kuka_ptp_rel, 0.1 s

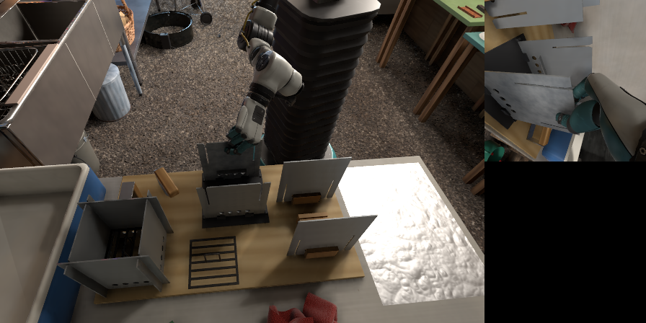R joints 16 32 84 -10 -70 -5, 477 -575 181, -18 -66 -73, 98 -19 -7, 0, tips 16 36 125, 23 51 126, 7 52 125, -10 43 56, -22 41 51. Torso joints 457. Base. Camera 928 -712 710, -59 22 -78, 35 94 0

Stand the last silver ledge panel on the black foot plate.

GRIP(12.9)
SET_thumb({thumb_x 0.1, thumb_y -6.2, thumb_z 0.2})
SET_index({index_x -0.2, index_y 7.4, index_z -0.1})
SET_middle({middle_x 0.0, middle_y 6.5, middle_z -0.1})
SET_ring({ring_x 0.1, ring_y -0.6, ring_z 1.1})
